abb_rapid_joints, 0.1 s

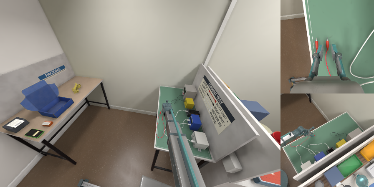R joints -12 80 92 90 -7 -52 15, 774 135 49, 47 0 -88, 0 -100 0, 25. Torso joints 676. Base. Camera 37 195 877, 74 23 -63, 29 -96 0
MoveAbsJ [-12.3,79.6,92.4,89.7,-7.1,-52.4,15.0], vmax, fine, tool0;
g_MoveTo 25.1;
Set_torso [675.6];
Set_base [0.0,0.0,0.0];

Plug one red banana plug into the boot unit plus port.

MoveAbsJ [-12.1,77.7,98.7,95.9,-7.2,-50.4,15.1], vmax, fine, tool0;
